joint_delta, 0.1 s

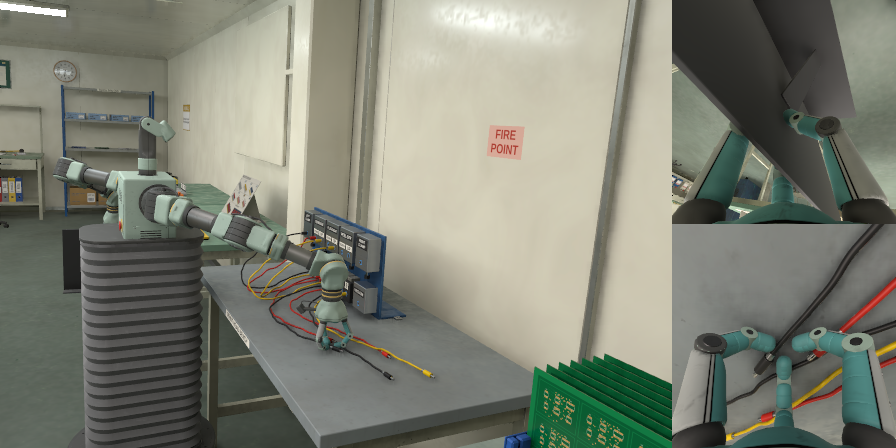R joints 83 62 -112 38 134 -82 -34, 458 -678 -1, 2 -2 -100, 87 50 0, 21, tips 0 -19 132, 16 9 132, -16 9 132. L joints 79 147 -107 112 -123 68 -136, -65 678 51, -2 25 -97, 3 -97 -25, 0, tips 0 7 147, 5 -6 146, -4 -6 145. Torso joints 376. Base. Camera -198 -2078 650, 42 89 -18, 91 -41 6

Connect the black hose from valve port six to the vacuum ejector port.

R491495501489504502492493t500503500i497498501m503498500 L496503506506500502502558t500462468i460526451m538526454 B500500500
